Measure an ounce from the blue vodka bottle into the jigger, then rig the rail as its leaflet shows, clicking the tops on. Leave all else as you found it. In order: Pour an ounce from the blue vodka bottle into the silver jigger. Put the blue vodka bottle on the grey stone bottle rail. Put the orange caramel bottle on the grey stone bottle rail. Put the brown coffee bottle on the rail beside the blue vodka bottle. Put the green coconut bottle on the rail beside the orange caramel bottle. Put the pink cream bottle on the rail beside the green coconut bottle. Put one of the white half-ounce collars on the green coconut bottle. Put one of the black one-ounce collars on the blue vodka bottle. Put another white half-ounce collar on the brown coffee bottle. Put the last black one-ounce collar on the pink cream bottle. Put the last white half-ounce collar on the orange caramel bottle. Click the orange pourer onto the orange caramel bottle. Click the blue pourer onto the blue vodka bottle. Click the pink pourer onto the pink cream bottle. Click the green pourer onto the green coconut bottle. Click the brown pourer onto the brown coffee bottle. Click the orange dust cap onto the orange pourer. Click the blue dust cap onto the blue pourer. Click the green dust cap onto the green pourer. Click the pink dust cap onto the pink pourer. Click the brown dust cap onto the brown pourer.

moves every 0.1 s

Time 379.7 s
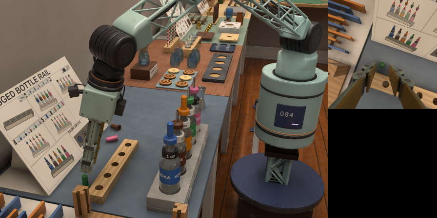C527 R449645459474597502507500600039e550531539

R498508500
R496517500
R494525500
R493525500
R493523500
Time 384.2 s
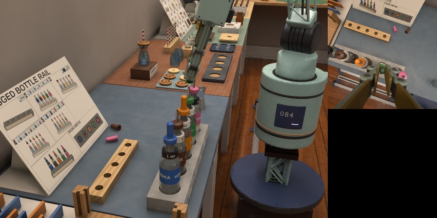C527 R521595503474597502507500600015e608460585

hold
hold
hold
hold
R500502500
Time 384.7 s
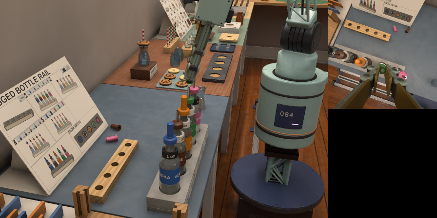C527 R521596503474597502507500600015e607460584

R500505500
R500506500
R500506501
R500505501
R499506500
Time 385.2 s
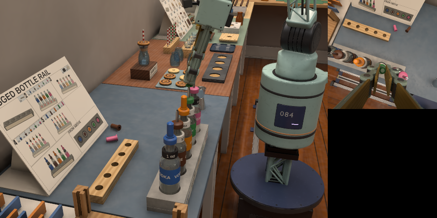C527 R521598503474597502507500600015e607460583

R500506500
R500506500
R500505500
R500505500
R500506500
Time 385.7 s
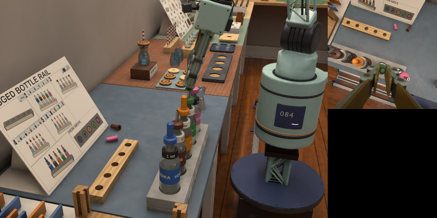C527 R521602503474597502507500600015e606461582

R500506500
R500506500
R500505500
R500506500
R500506500
